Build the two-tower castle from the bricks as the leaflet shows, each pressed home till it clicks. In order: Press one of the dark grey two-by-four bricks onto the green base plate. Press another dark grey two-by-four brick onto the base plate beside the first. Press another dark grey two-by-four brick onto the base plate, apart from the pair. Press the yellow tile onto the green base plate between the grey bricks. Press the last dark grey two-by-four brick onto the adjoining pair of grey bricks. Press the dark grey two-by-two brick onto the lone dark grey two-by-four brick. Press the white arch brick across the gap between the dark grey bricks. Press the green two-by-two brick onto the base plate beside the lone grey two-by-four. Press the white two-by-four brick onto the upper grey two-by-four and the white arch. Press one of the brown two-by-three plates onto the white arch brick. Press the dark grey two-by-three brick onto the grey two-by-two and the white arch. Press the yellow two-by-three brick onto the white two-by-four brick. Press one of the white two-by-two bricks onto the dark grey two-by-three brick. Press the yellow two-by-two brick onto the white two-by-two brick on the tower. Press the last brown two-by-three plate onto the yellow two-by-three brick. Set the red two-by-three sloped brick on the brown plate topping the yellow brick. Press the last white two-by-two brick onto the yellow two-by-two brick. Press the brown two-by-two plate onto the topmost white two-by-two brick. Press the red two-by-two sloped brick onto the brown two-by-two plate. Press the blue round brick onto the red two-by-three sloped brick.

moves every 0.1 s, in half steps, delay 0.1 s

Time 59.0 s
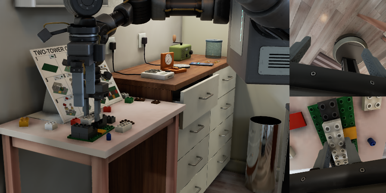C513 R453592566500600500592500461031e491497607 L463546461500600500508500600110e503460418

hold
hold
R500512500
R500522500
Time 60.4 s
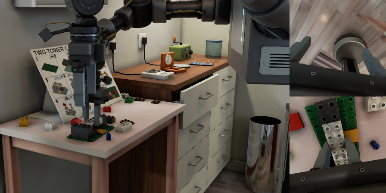C513 R453596566500600500592500461031e491500606 L463546461500600500508500600110e503460418

R500500500
hold
R502500499
R502496499
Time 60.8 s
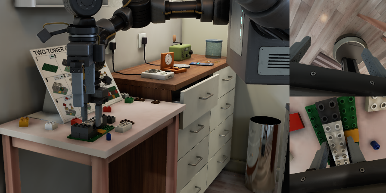C513 R453596566500600500592500461041e491500607 L463546461500600500508500600110e503460418

R501478502
R504456505
R518436516
R534426530500500500508e510444555
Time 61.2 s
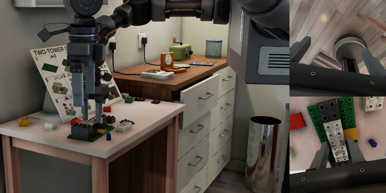C513 R454590567500600500592500461041e491495611 L463546461500600500508500600110e503460418

R557436550500498500500e519434573
R576458566e528438586
R589480575499498498500
R589494575499498498500
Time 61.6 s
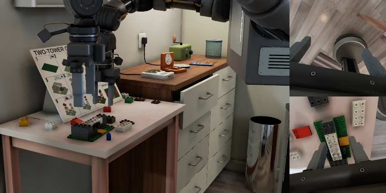C513 R466578578499600500592501462049e497483628 L463546461500600500508500600110e503460418

R589506580
R588512582501498497500
R579516587501496497500
R569516594
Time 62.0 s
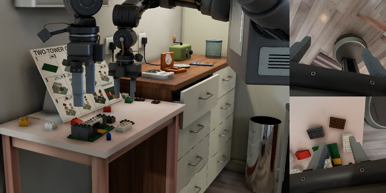C513 R485579595500600500593500463049e506484648 L463546461500600500508500600110e503460418

R555516602500498500500e569506594
R542516606500498500500e575506588
R524516612
R508516616500498500500
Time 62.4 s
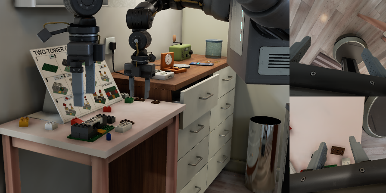C513 R495583616499600500594500465049e522487667 L463546461500600500508500600110e503460418

R492514614
R481514613502498499500
R471514611502496499500
R466512609
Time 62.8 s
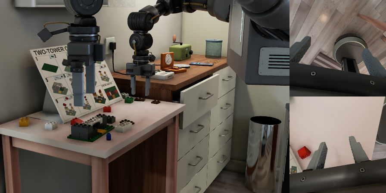C513 R493586641500600500594500466049e535490677 L463546461500600500508500600110e503460418

R462512611
R462514607501498502500
R468518595
R472522577e491506495
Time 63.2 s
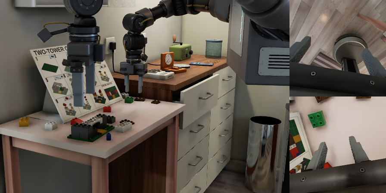C513 R485589664500600499595500468049e538492679 L463546461500600500508500600110e503460418

R480524547
R489524523
R495518509502498499500
R499506503
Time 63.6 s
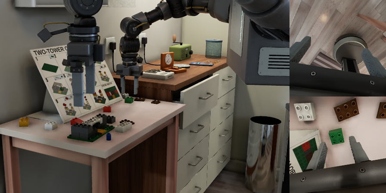C513 R482594673500600500595500468049e535494678 L463546461500600500508500600110e503460418

hold
hold
hold
hold
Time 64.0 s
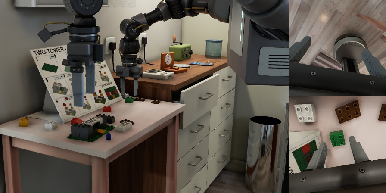C513 R482594673500600500595500469049e535494678 L463546461500600500508500600110e503460418

R499514498
R499528498
R500532500
R498524501501502502460
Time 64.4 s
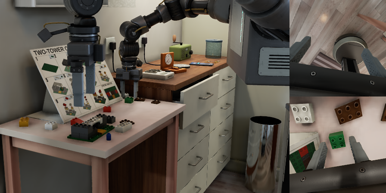C513 R482598673500600500595500469049e534497677 L463546461500600500508500600110e503460418

R500516500500502500460
R502508499500500500460
R502502499500500500460
hold
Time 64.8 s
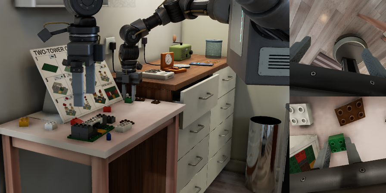C513 R482601673500600500595500468031e534498677 L463546461500600500508500600110e503460418

hold
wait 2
R505484491500498500500
R512470479500494500500
R525470450500484500500
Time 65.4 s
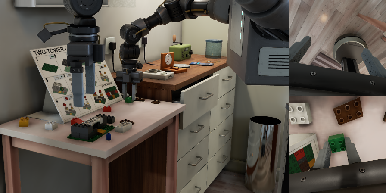C513 R483598671500600500595500470031e535496678 L463546461500600500508500600110e503460418

R539482424500474500500
R548488404500466500500
R551490398500462500500e500486500
R553492393499458498500
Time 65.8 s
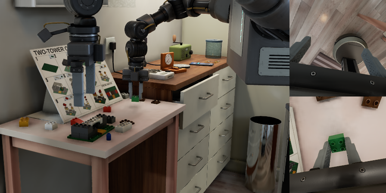C513 R492595653499600501600501492031e537494679 L463546461500600500508500600110e503460418

R551492392499456498500
R543492389499454498500
R527490385497454499500e439494456
R511490382499452498500e419490437
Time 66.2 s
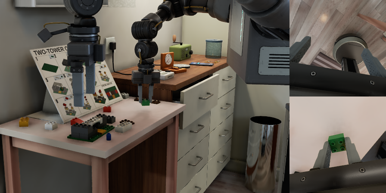C513 R501593629500600500597500525031e529493673 L463546461500600500508500600110e503460418

R492490384500452500500e413490424
R470490386500452500500e412492413
R452492394499454498500e421496407
R436490402499454498500e429494405
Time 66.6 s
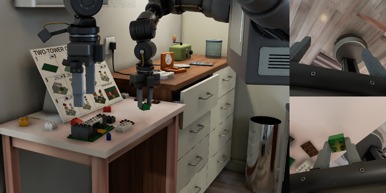C513 R496591605500600501582500557031e510491655 L463546461500600500508500600110e503460418

R427490411498456501500e441490408
R419492414498456501500e447492408
R418496420500458500500e454494407
R421498427500462500500
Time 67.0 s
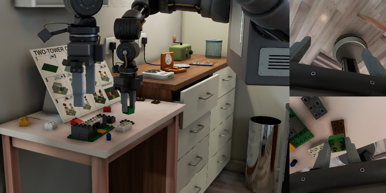C513 R479589587501600500559499580031e499489635 L463546461500600500508500600110e503460418

R432506437499468503500
R447514448499476503500
R460522462499482503500
R476526478500488500500
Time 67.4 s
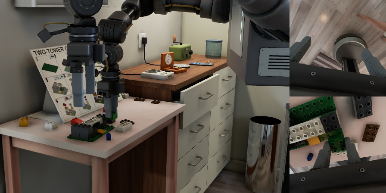C513 R467592575500600500543500590031e494491621 L463546461500600500508500600110e503460418

R489526490500492500500
R496520497
R498512501
hold
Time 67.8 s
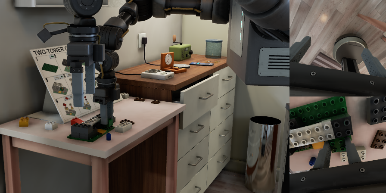C513 R465596574500600500539500592031e493495618 L463546461500600500508500600110e503460418

hold
hold
R496508502500498500500
R495516503
R496520502
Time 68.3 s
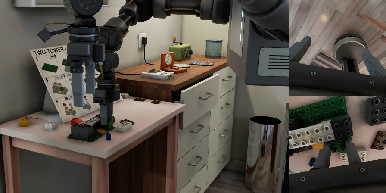C513 R465598574500600500539500592031e493496618 L463546461500600500508500600110e503460418

R502516499
R502520499
R502524499
hold
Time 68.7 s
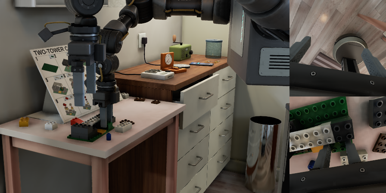C513 R465599574500600500539500592031e493497618 L463546461500600500508500600110e503460418

R503520501
hold
hold
hold
R503510501
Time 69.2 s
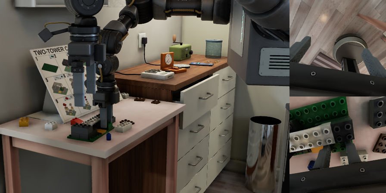C513 R465599574500600500539500592031e493497618 L463546461500600500508500600110e503460418

R503502501500500500511
hold
hold
hold
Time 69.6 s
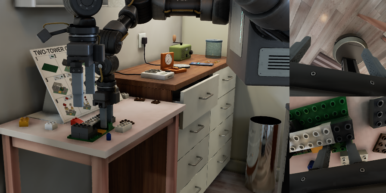C513 R465599574500600500539500592042e493497618 L463546461500600500508500600110e503460418

R500494500
R500480500500504500500
R501464497500512500500
R506458490500532500500e501474506
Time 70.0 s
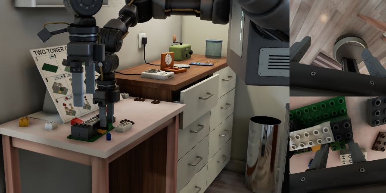C513 R465595574500600500542500591042e493494619 L463546461500600500508500600110e503460418

R515462484500554500507e501482502
R522472476500570500500e500496500
R529484473500574500500e499506498
R533486476500578500500e499508503
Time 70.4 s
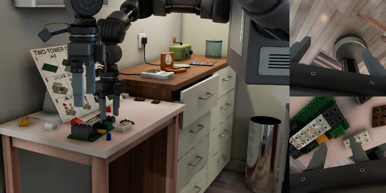C513 R469589570500600500578500562049e493493619 L463546461500600500508500600110e503460418

R534486488499578498500e503506505
R534488506500580500500e504490518
R533492522500580500500e508488525
R526500532500578500500e509496538
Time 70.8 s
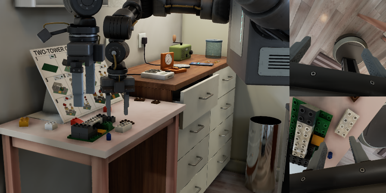C513 R476587570499600500600501510049e494492622 L463546461500600500508500600110e503460418

R523512534499576498500
R516522524499568498500
R510530515500558500500
R503530507500540500500
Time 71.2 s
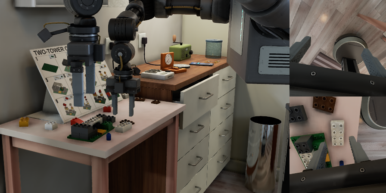C513 R480591575500600500592500461049e495497628 L463546461500600500508500600110e503460418

R501524502500524500500
R500514500500512500500
hold
hold
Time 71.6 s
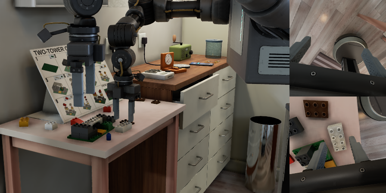C513 R480594576500600500587500451049e496500628 L463546461500600500508500600110e503459418

hold
R500514500
R500528500
R500532500
R500526500500498500460
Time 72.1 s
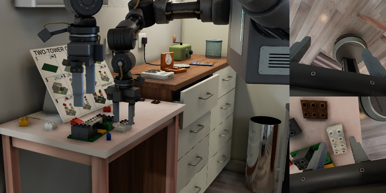C513 R480599576500600500587500451049e496503628 L463546461500600500508500600110e503459418

R502516499500498500460
R500508500500500500460
R500502500500500500460
hold
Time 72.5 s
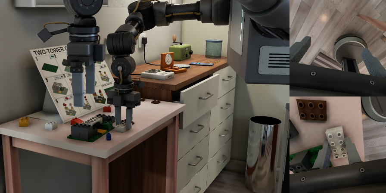C513 R480601575500600500587500451031e496505627 L463546461500600500508500600110e503459418

R500502500
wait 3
R499480498
R494456496e497464499
R474438483500498500500e492452484
